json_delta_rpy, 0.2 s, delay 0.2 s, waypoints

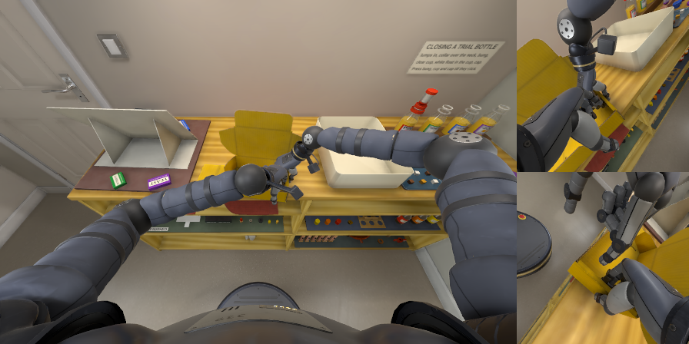R 543 -112 876, 1 -21 -98, -1 98 -21, 4, tips 17 36 123, 20 55 125, 4 54 124, -12 52 120, -27 51 109. L 452 -72 950, 1 -16 -99, -90 43 -8, 53, tips 15 0 125, 15 -93 126, 7 -43 74, -10 -40 66, -22 -39 59. Base. Head 0 52. Camera 126 0 1460, 62 0 -78, 0 -100 0

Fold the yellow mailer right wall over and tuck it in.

{"right": {"position": {"x": -3.6, "y": -2.5, "z": -1.2}, "rotation": {"roll": -0.2, "pitch": 0.0, "yaw": 0.7}, "grip": 0.00, "thumb": {"thumb_x": 2.9, "thumb_y": 32.3, "thumb_z": -16.3}, "index": {"index_x": 0.0, "index_y": -21.4, "index_z": -10.9}, "middle": {"middle_x": 0.0, "middle_y": -8.7, "middle_z": -4.3}, "ring": {"ring_x": 0.1, "ring_y": -0.6, "ring_z": -0.3}, "little": {"little_x": 0.0, "little_y": 0.2, "little_z": 0.0}}, "left": {"position": {"x": -3.3, "y": -0.4, "z": 0.5}, "rotation": {"roll": 0.1, "pitch": 0.1, "yaw": 0.6}, "thumb": {"thumb_x": 0.1, "thumb_y": -0.7, "thumb_z": -0.3}, "index": {"index_x": 0.1, "index_y": 0.6, "index_z": -0.1}, "middle": {"middle_x": 0.0, "middle_y": -0.8, "middle_z": -0.8}, "ring": {"ring_x": 0.0, "ring_y": 0.0, "ring_z": -0.3}, "little": {"little_x": 0.2, "little_y": 0.0, "little_z": -0.3}}, "base": {"forward": -0.1, "left": 0.0, "turn_left": 0.0}, "head": {"pan": 0.1, "tilt": 0.0}}
